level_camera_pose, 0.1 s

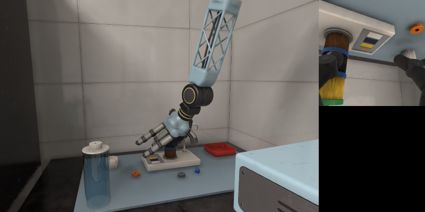R 24 281 854, -39 79 47, -79 -3 -61, 81, tips 0 -58 176, 30 123 158, 0 46 178, -30 123 158. Camera 415, 0 13 99, 100 1 0
R506570463461579547421497439081t500500500i500500500m500500500r500500500

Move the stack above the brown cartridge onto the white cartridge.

R511570468467573560412499453083t500503499i500501498m500505500r500501499
